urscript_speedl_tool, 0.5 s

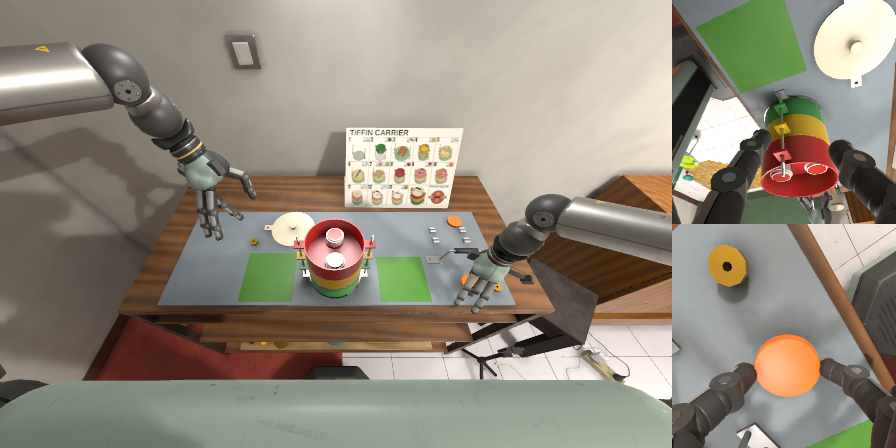R 411 651 288, 1 100 1, -50 2 -86, 47, tips 0 -30 145, 23 89 139, 0 35 146, -23 90 139. L -237 418 379, 36 93 -10, 42 -6 90, 45, tips 0 44 145, 23 -92 137, 0 -18 157, -23 -92 137. Base. Head 0 52. Camera 701, 0 79 61, 100 0 0

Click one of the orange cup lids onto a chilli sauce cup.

speedl(in_tool([-0.002, -0.002, -0.012, 0.00, 0.00, 0.00]), a=5) # right
rq_move(190) # right
set_thumb([0.000, 0.000, 0.000]) # right
set_index([0.000, 0.000, 0.000]) # right
set_middle([0.000, 0.000, 0.000]) # right
set_ring([0.000, 0.000, 0.000]) # right
speedl(in_tool([0.000, 0.000, 0.000, 0.00, 0.00, 0.00]), a=5) # left
rq_move(164) # left
set_thumb([0.000, 0.000, 0.000]) # left
set_index([0.000, 0.000, 0.000]) # left
set_middle([0.000, 0.000, 0.000]) # left
set_ring([0.000, 0.000, 0.000]) # left
set_base([0.000, 0.000, 0.000])
set_head([0.00, 0.00])
